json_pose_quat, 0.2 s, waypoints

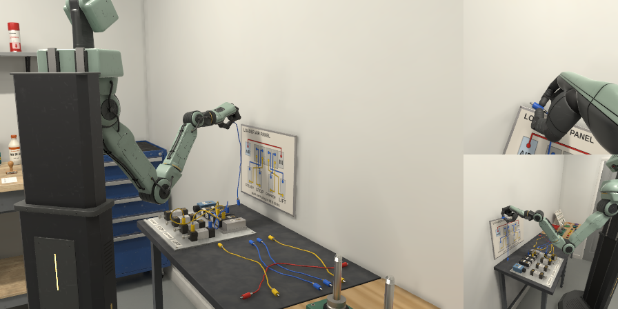R 776 -276 410, 76 -29 -58, 39 -51 77, 0, tips 25 41 129, 24 68 131, 8 54 75, -14 52 67. Base. Camera -1187 -768 651, 95 24 -19, 25 -97 0
{"arm": {"position": [0.776, -0.276, 0.410], "rotation": [0.328, 0.808, 0.370, 0.321], "gripper": 0.000, "thumb": [0.025, 0.041, 0.129], "index": [0.024, 0.068, 0.131], "middle": [0.008, 0.054, 0.075], "ring": [-0.014, 0.052, 0.067]}, "base": [0.000, 0.000, 0.000]}

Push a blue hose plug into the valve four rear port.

{"arm": {"position": [0.777, -0.276, 0.410], "rotation": [0.328, 0.810, 0.365, 0.320], "thumb": [0.026, 0.049, 0.126], "index": [0.025, 0.061, 0.128], "middle": [0.008, 0.054, 0.076]}, "base": [0.000, 0.000, 0.001]}
